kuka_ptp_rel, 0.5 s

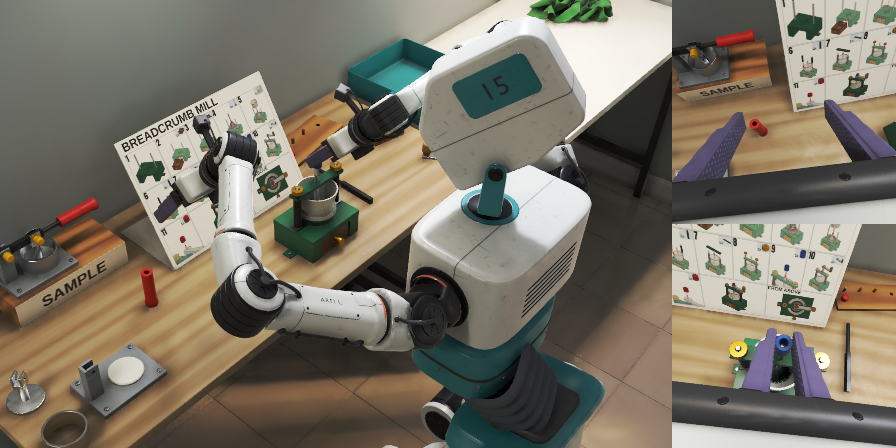R joints 133 19 -106 111 -97 75 92, 510 -34 216, 70 1 -72, 1 -100 0, 20. L joints 144 55 -121 106 -87 68 45, 562 285 253, 64 -3 -76, -5 -100 0, 102. Torso joints 230. Base. Camera -457 1040 1231, 50 -59 -64, -75 -66 2

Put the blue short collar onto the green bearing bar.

R: PTP_REL {A1 -1.03, A2 -0.20, A3 -0.81, A4 1.05, A5 -1.68, A6 -0.53, A7 1.66}
R: GRIP(8.9)
